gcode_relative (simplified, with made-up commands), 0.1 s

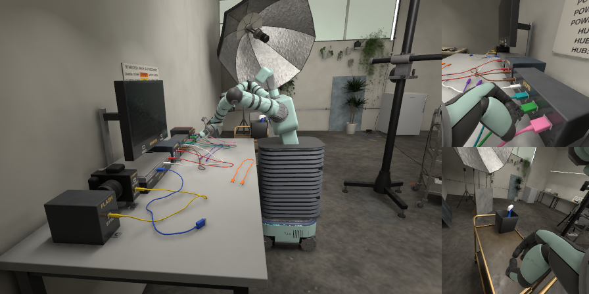R 440 -409 142, 29 -41 -86, -82 -57 0, 0, tips 14 32 91, 16 47 91, 5 37 62. L 637 280 51, 76 0 -65, -1 -100 -1, 0, tips 18 -37 68, 15 -39 104, 5 -37 62. Base. Camera 315 1719 423, 10 -96 -27, -100 -9 -2

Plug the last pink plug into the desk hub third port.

T1 G91 G1 X-0.6 Y0.0 Z0.3
T2 G91 G1 X3.1 Y-0.2 Z0.4
T2 M100 (index) 0.0 -1.0 0.7
